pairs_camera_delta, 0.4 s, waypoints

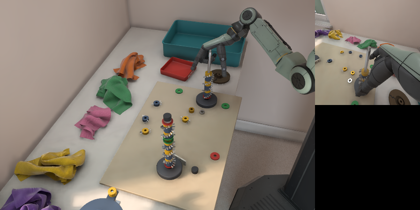R 216 -148 1287, -14 94 30, -92 -23 30, 82, tips 19 -12 148, 20 125 149, 8 52 90, -13 49 80. Camera 960, -5 -73 -68

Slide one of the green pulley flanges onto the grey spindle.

position x=+4 y=-37 z=+21 rotation rx=+0.7 ry=+1.3 rz=+0.8 grip=-25 thumb thumb_x=+0 thumb_y=+18 thumb_z=+1 index index_x=-1 index_y=-19 index_z=+1 middle middle_x=+0 middle_y=+0 middle_z=+0 ring ring_x=+0 ring_y=+0 ring_z=-1
